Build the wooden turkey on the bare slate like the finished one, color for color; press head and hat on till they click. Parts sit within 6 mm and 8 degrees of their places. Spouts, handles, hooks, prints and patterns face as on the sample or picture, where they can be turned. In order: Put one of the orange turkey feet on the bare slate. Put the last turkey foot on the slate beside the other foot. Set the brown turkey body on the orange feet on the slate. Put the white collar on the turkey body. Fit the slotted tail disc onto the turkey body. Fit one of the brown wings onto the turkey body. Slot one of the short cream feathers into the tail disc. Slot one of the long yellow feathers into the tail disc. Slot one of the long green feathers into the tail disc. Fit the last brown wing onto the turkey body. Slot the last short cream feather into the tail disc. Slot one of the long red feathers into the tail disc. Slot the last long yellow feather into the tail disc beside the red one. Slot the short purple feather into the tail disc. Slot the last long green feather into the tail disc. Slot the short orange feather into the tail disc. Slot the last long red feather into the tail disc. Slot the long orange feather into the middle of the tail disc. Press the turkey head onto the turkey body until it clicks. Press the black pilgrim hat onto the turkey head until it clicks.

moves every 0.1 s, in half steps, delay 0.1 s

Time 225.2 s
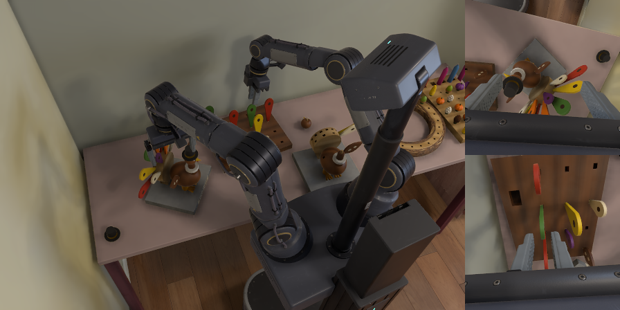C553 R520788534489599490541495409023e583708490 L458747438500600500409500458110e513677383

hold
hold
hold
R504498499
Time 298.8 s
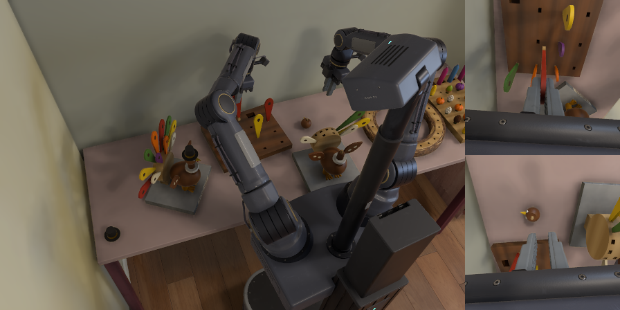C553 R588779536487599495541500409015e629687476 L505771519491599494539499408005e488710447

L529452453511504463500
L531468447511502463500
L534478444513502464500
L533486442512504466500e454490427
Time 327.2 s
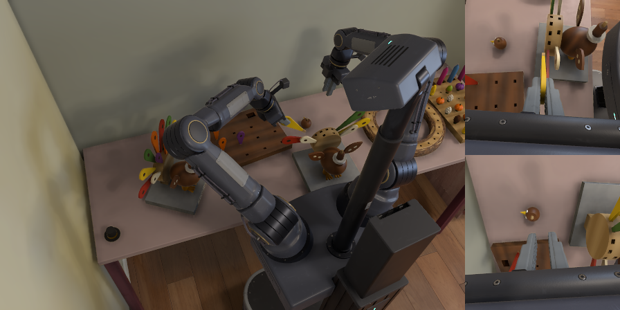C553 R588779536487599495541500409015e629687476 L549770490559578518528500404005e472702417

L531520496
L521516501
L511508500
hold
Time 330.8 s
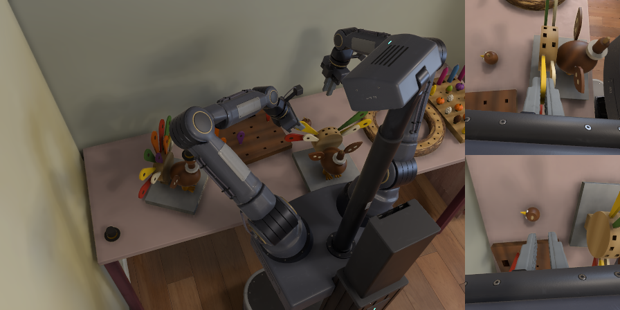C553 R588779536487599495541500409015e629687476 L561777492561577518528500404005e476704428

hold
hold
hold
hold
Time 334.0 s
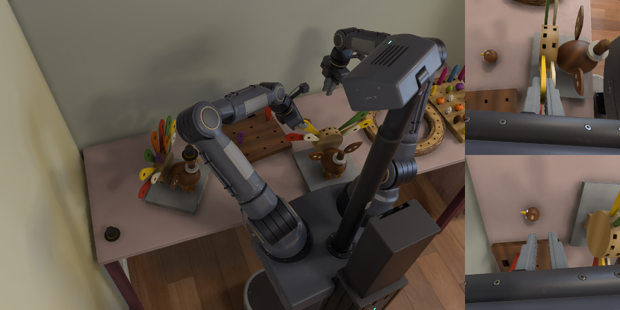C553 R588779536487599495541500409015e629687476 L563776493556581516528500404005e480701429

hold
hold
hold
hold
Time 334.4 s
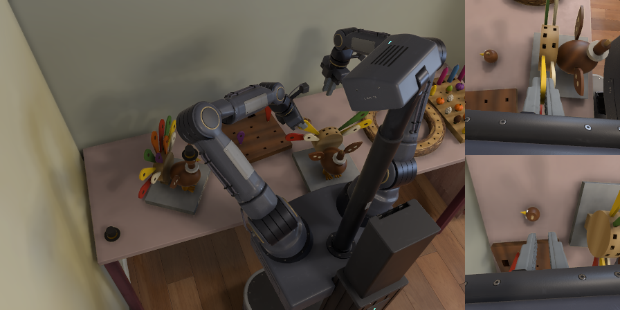C553 R588779536487599495541500409015e629687476 L563776493556581516528500404005e480701429

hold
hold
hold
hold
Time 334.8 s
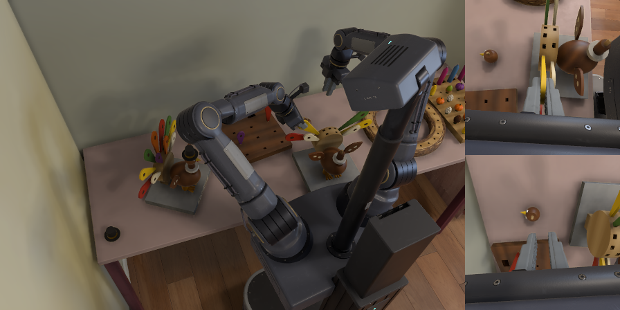C553 R588779536487599495541500409015e629687476 L563776493556581516528500404005e480701429

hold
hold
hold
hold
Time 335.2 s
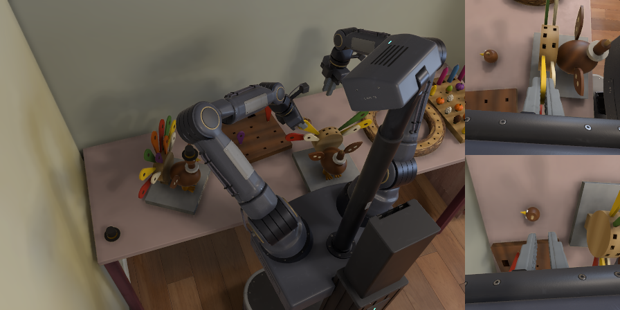C553 R588779536487599495541500409015e629687476 L563776493556581516528500404005e480701429

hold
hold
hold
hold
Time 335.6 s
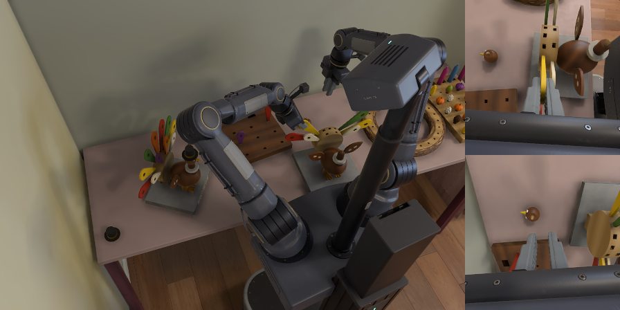C553 R588779536487599495541500409015e629687476 L563776493556581516528500404005e480701429

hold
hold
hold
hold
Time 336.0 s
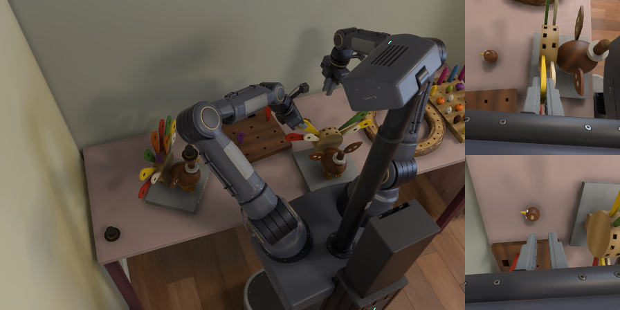C553 R588779536487599495541500409015e629687476 L563776493556581516528500404005e480701429

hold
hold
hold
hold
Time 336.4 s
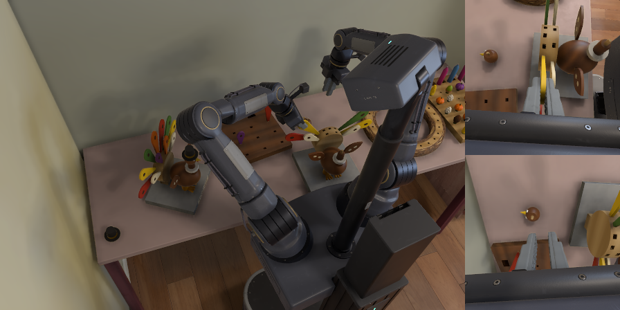C553 R588779536487599495541500409015e629687476 L563776493556581516528500404005e480701429

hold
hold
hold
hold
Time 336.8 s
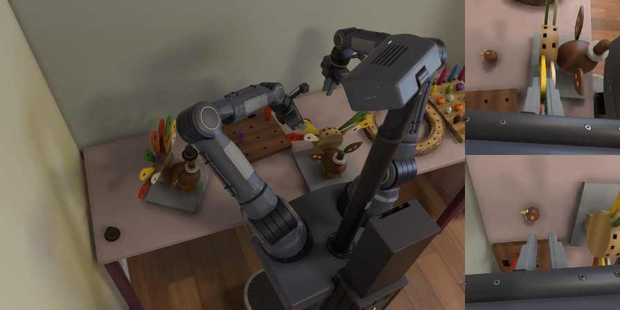C553 R588779536487599495541500409015e629687476 L563776493556581516528500404005e480701429

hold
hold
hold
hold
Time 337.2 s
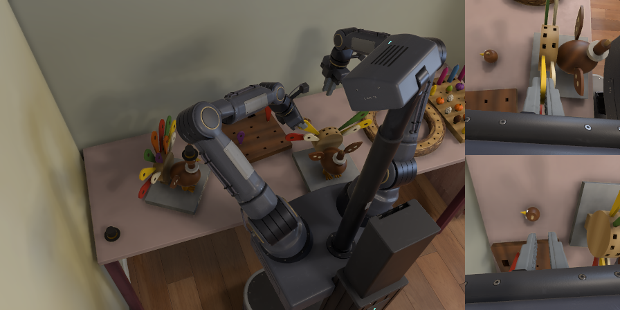C553 R588779536487599495541500409015e629687476 L563776493556581516528500404005e480701429

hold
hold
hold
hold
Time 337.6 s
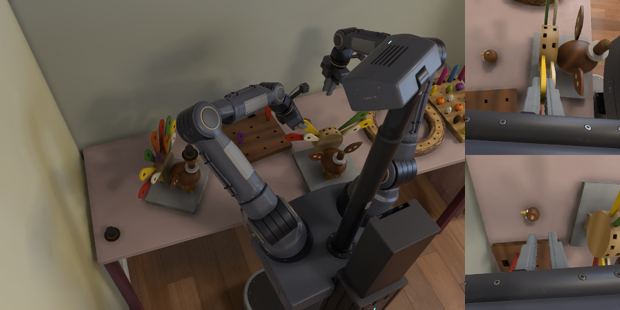C553 R588779536487599495541500409015e629687476 L563776493556581516528500404005e480701429

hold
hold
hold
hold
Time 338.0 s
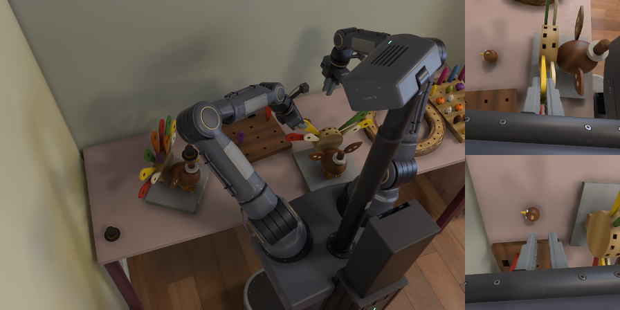C553 R588779536487599495541500409015e629687476 L563776493556581516528500404005e480701429

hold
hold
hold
L499504497
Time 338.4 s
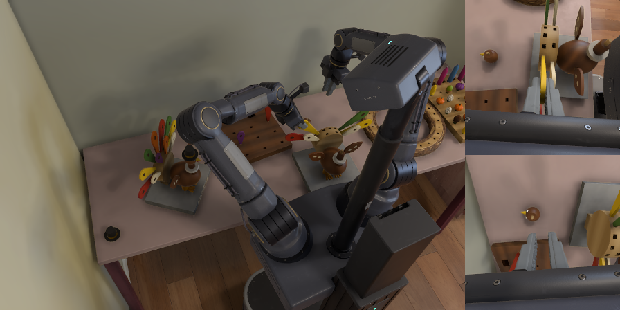C553 R588779536487599495541500409015e629687476 L563776493556581516528500404005e480701429

L497506497501500496500
L493510495502500494500
L491510495502500494500
L491510495502500494500
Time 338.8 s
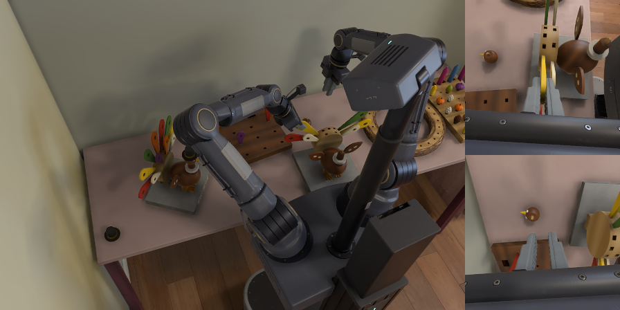C553 R588779536487599495541500409015e629687476 L561777493559579517528500404005e477703428

L491510495501500496500
L492510493501500496500
L494508494501500498510
L497506497500500500500
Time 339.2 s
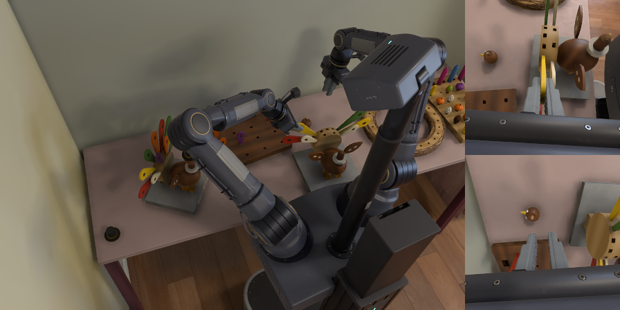C553 R588779536487599495541500409015e629687476 L559779492563576518528500404005e474705427

hold
hold
hold
hold
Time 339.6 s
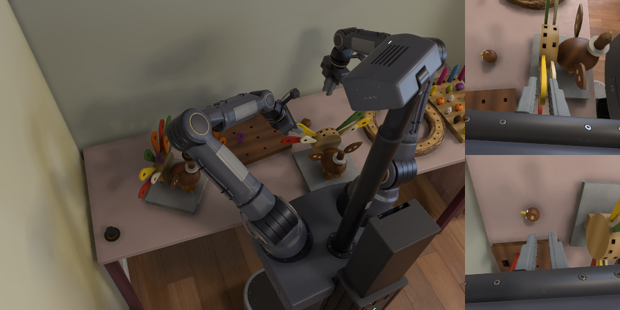C553 R588779536487599495541500409015e629687476 L559779492562576518528500404015e474706427

L499496497
L493490495
L486480493
L474468491
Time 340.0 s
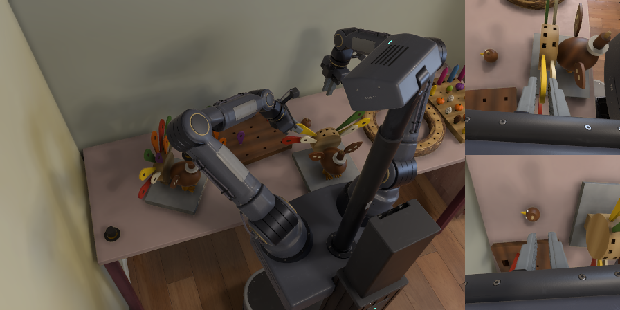C553 R588779536487599495541500409015e629687476 L558777491562576518528500404015e474705425

L461462491499500502508
L444476502496498511500
L433496515493496521500e507488492
L429518526490494528500e512494513
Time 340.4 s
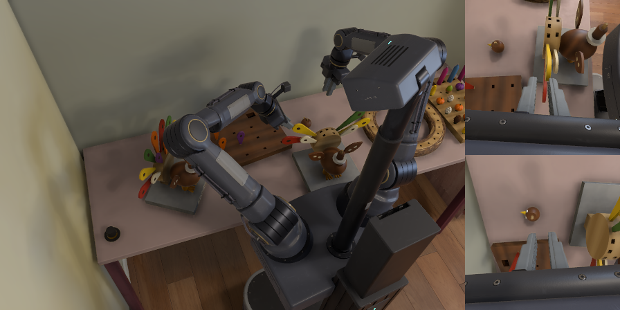C553 R588779536487599495541500409015e629687476 L546772492555582517529500404023e474702419

L423534532487492531500e517498529
L426540536486492533500e520502541
L428544536488492534500
L428546536487492536500
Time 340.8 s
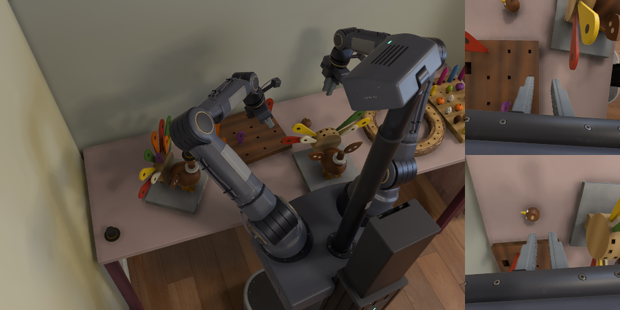C553 R588779536487599495541500409015e629687476 L529781500533594511535499406023e478702427

L426546536487492536500
L430544537488494534500
L436544533489494530500
L447544524493494525500e514526545
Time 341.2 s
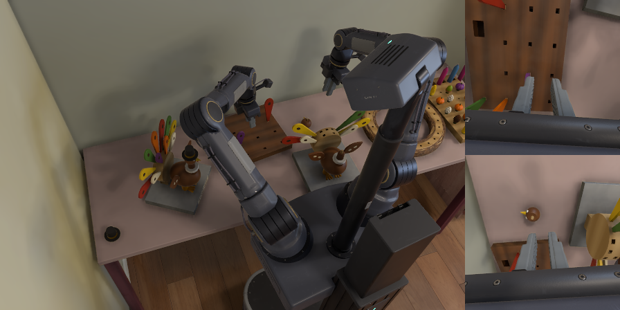C553 R588779536487599495541500409015e629687476 L514791509508600503540499408023e483705438

L462542517495496520500
L483534507
L497524501
L501512498
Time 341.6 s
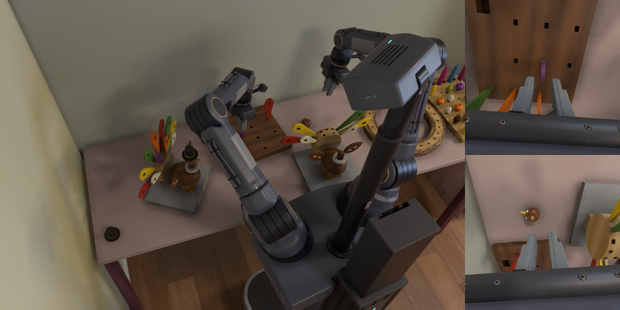C553 R588779536487599495541500409015e629687476 L509799511500600500542500409023e484709443

hold
hold
hold
hold
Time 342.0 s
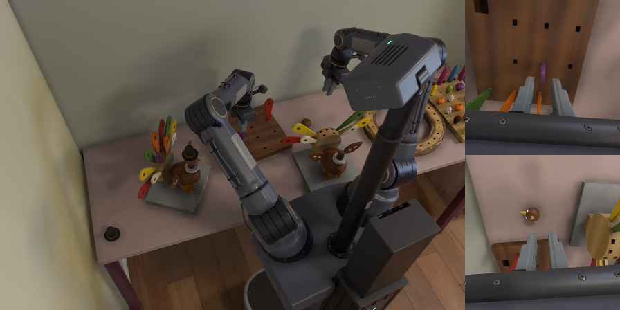C553 R588779536487599495541500409015e629687476 L509799511500600501542501409023e484709443

hold
hold
hold
hold
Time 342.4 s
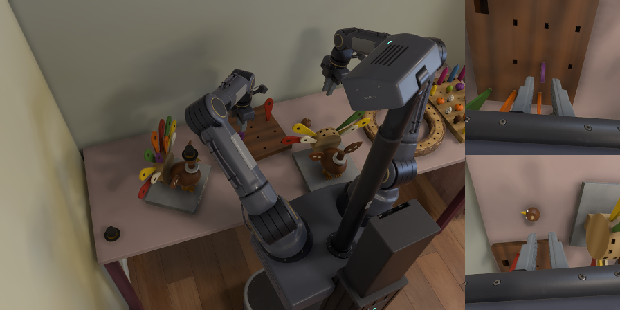C553 R588779536487599495541500409015e629687476 L509799511500600501542501409023e484709443

hold
hold
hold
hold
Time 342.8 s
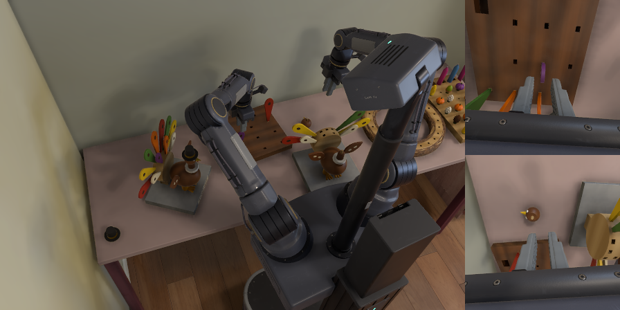C553 R588779536487599495541500409015e629687476 L509799511500600501542501409023e484709443

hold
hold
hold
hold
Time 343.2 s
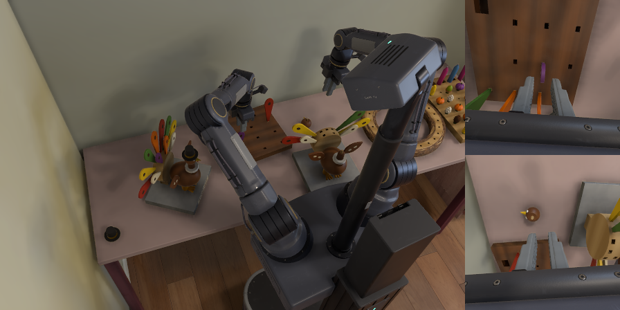C553 R588779536487599495541500409015e629687476 L509799511500600501542501409023e484709443

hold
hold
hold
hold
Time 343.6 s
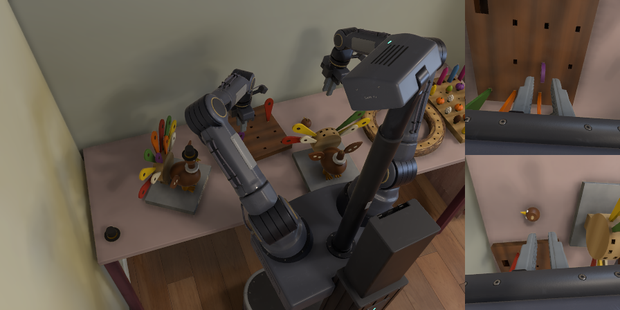C553 R588779536487599495541500409015e629687476 L509799511500600501542501409023e484709443

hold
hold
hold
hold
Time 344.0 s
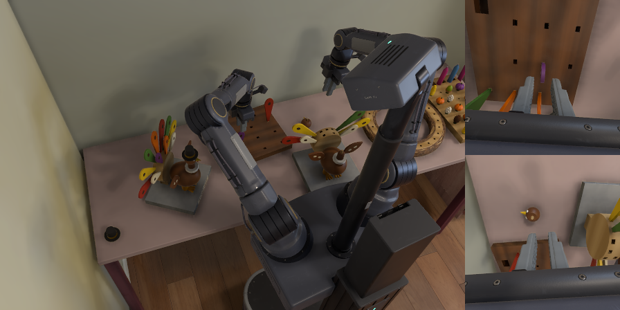C553 R588779536487599495541500409015e629687476 L509799511500600501542501409023e484709443

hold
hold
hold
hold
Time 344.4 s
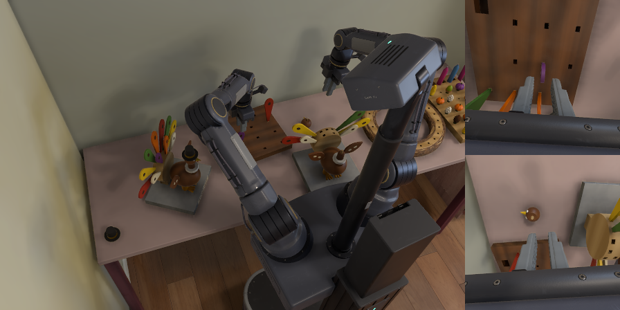C553 R588779536487599495541500409015e629687476 L509799511500600501542501409023e484709443

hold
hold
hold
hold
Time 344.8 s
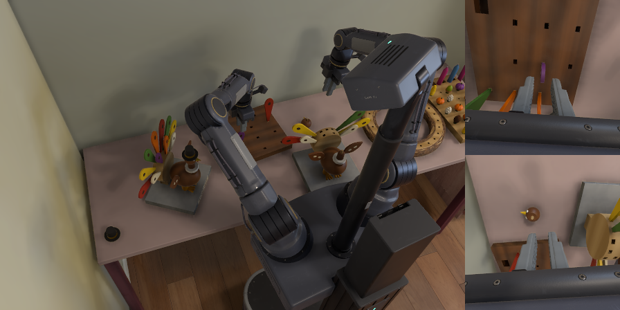C553 R588779536487599495541500409015e629687476 L509799511500600501542501409023e484709443

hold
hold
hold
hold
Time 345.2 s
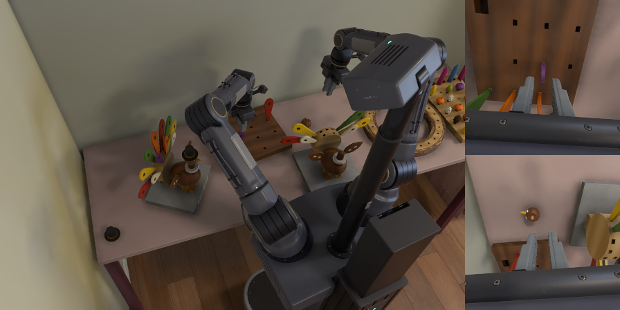C553 R588779536487599495541500409015e629687476 L509799511500600501542501409023e484709443

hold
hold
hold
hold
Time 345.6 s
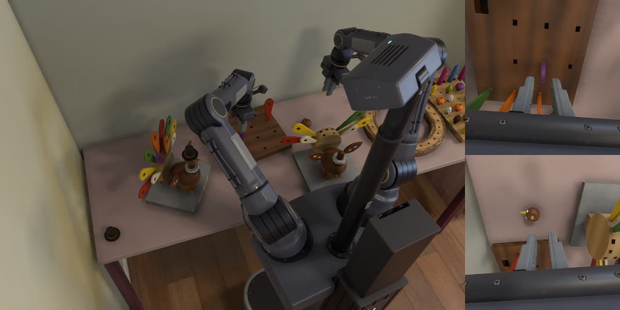C553 R588779536487599495541500409015e629687476 L509799511500600501542501409023e484709443

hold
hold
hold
L501500498
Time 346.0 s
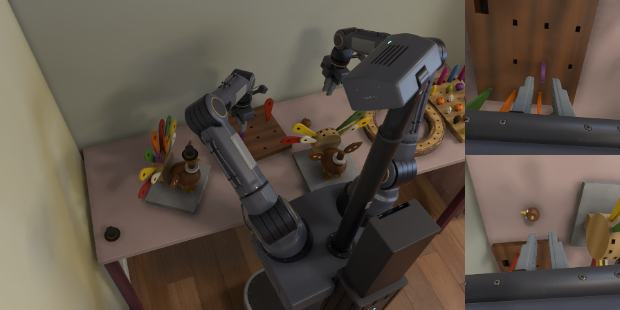C553 R588779536487599495541500409015e629687476 L509799511500600501542501409023e484709443

L501506498
L501514498
L499526497
L499534497
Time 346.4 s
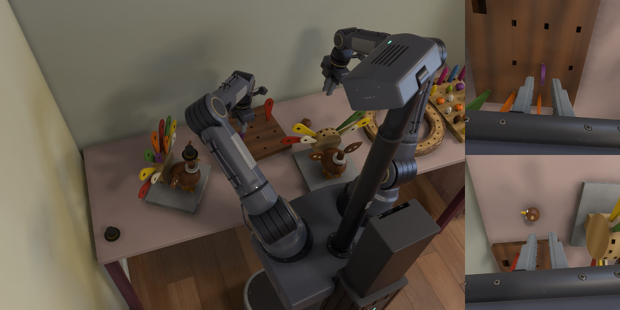C553 R588779536487599495541500409015e629687476 L509803511500600501542501409023e484711444

L499538497
L499536497
L499528497500502500500
L499518497e493516508
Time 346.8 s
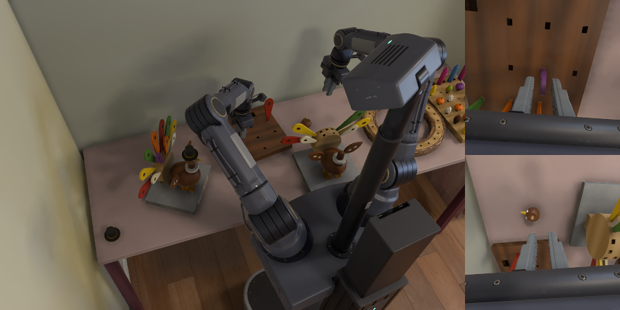C553 R588779536487599495541500409015e629687476 L509811511500600500541500409023e484714447

L499506497500500500500
hold
hold
L501498498500500500476
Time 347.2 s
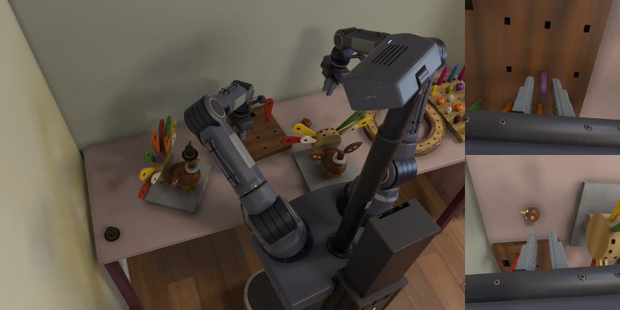C553 R588779536487599495541500409015e629687476 L509812511500600500541500409023e483715447

hold
L501500498
hold
hold
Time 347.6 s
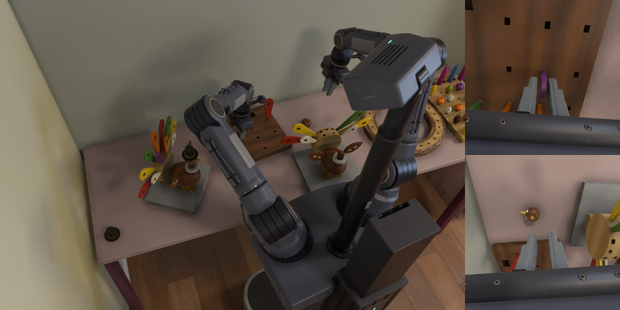C553 R588779536487599495541500409015e629687476 L509812511500600500541500409006e483715447

L501498498
L501492498
L501484498
L501466498
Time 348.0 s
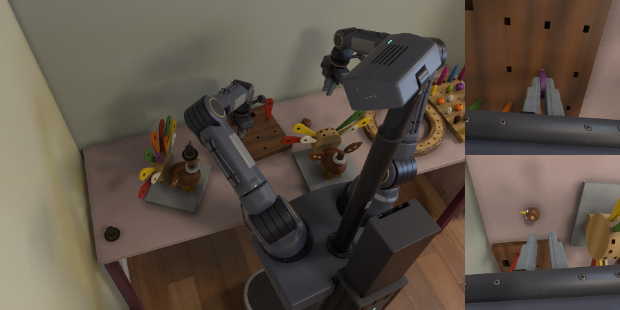C553 R588779536487599495541500409015e629687476 L509810511500600500541500409005e483714447

L501444498
L503424497
L508408496501500498500e505468472
L515402495501502496500e504470472
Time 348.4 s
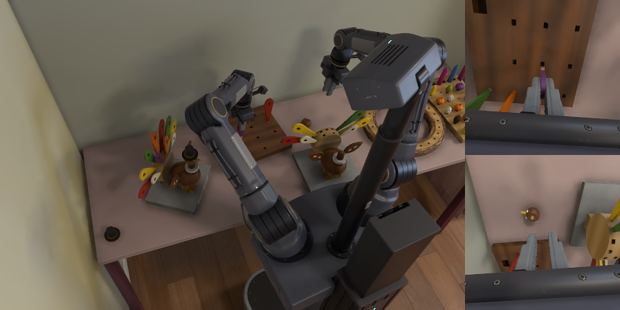C553 R588779536487599495541500409015e629687476 L510794511500600501541500409005e484707442

L522402491502502494500e507470473
L531400490503504492500
L536400487503504491500
L541406485501504490500
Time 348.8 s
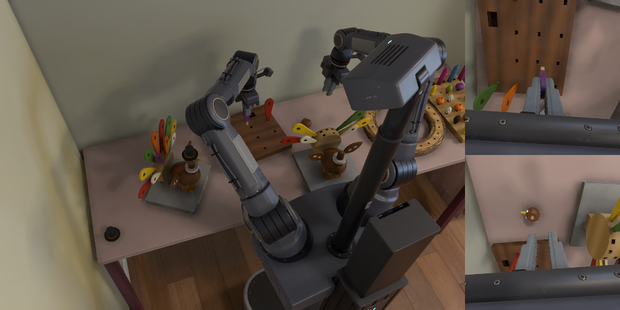C553 R588779536487599495541500409015e629687476 L516773509506600503539500408005e487700435

L548408485501504490500
L557416482504506489500e512482483
L570426476504506489500e510484484
L582444472504504489500
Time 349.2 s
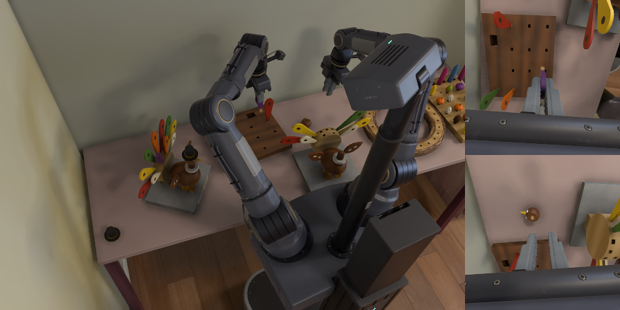C553 R588779536487599495541500409015e629687476 L528754505514599505535499406005e490695430

L591466470504504489500
L596486468504504489500
L600500467504504489500
L599516467504504489500
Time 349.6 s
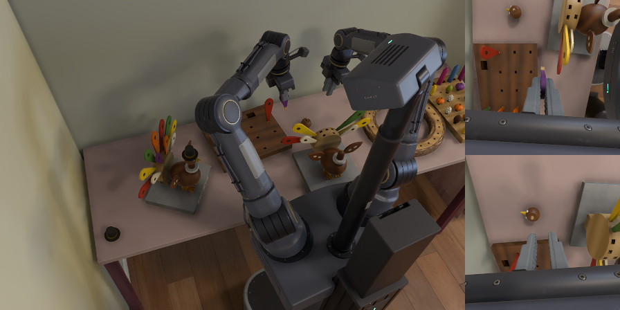C553 R588779536487599495541500409015e629687476 L549751498522597507532499405005e494691428

L592530468504504489500e509502512
L586546471506506489500
L576558476506504489500
L566566481503504491500
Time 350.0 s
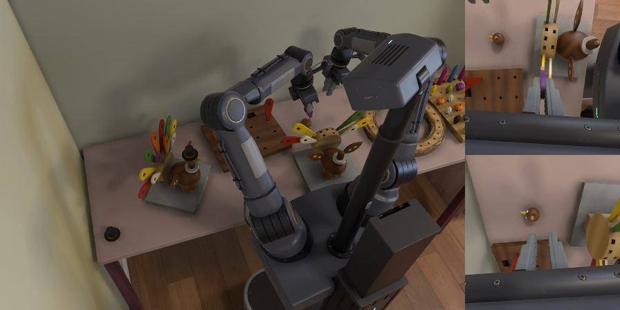C553 R588779536487599495541500409015e629687477 L569760492530595509529500404005e497692432

L546562491502502494500
L529552497
L515534499
L507518498
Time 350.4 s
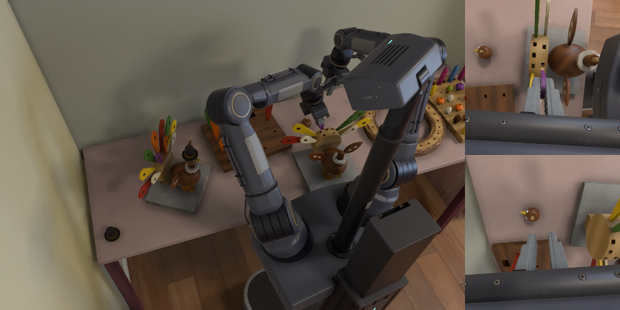C553 R588779536487599495541500409015e629687477 L576772492533594509528500404005e500694437

hold
hold
hold
hold
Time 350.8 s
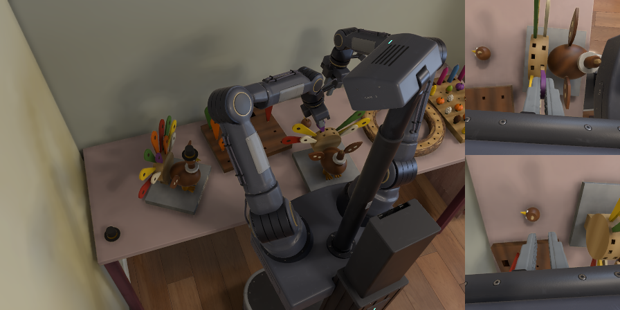C553 R588779536487599495541500409015e629687476 L576773492532594510528500404005e500694438

hold
L498498499
hold
L499500497
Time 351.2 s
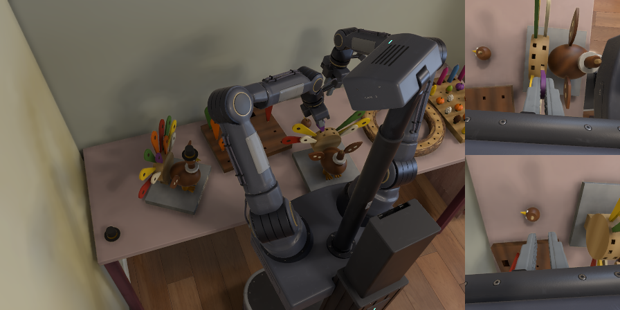C553 R588779536487599495541500409015e629687476 L576773492532594510528500404005e500694438

hold
hold
hold
hold
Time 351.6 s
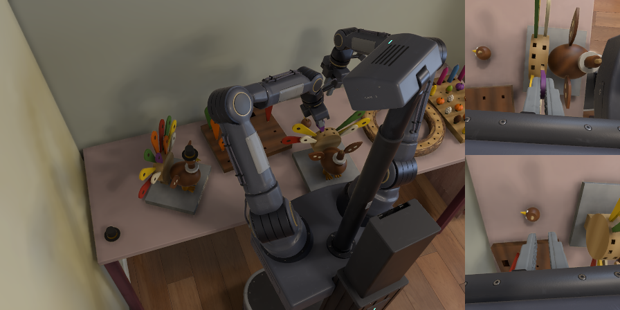C553 R588779536487599495541500409015e629687476 L576773492532594510528500404005e500694438

hold
hold
hold
hold
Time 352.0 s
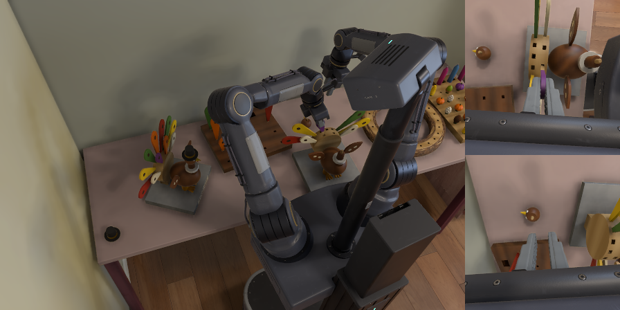C553 R588779536487599495541500409015e629687476 L576773492532594510528500404005e500694438

L501502498
L503504499501502498500
L503508497
L503508497e497508509
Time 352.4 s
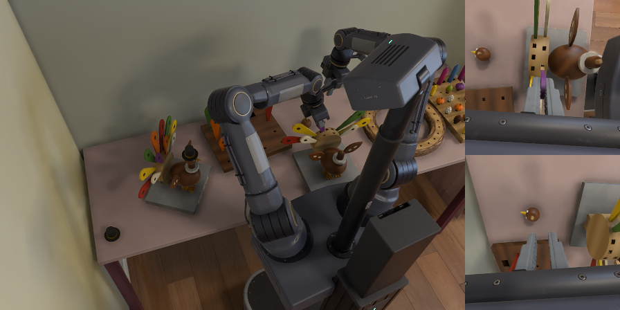C553 R588779536487599495541500409015e629687476 L577774492533594509527500404005e500695438

L503508499
L503510499
L503510497
L505510498
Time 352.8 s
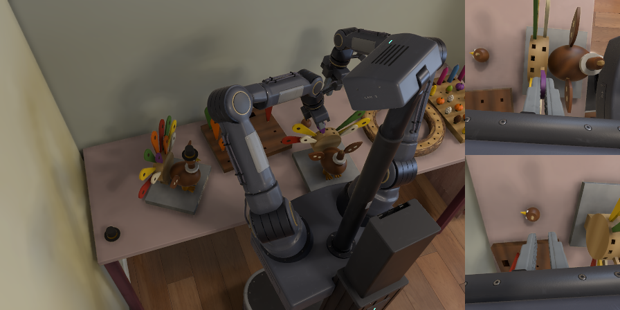C553 R588779536487599495541500409015e629687477 L577776492533594510527500404005e500696440

L504514499
L504516499
L504518499
L504520499
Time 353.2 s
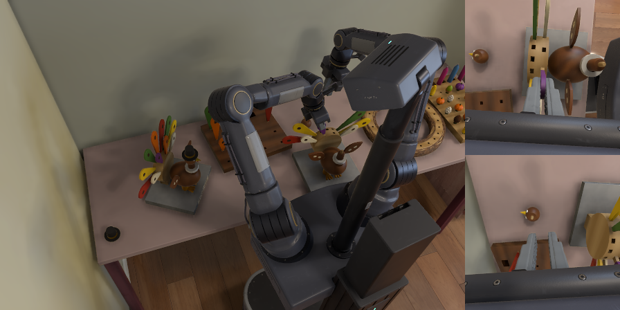C553 R588779536487599495541500409015e629687477 L578777492534594510527500404005e500696441

L504520499
L504520499
L504522499
L504520499
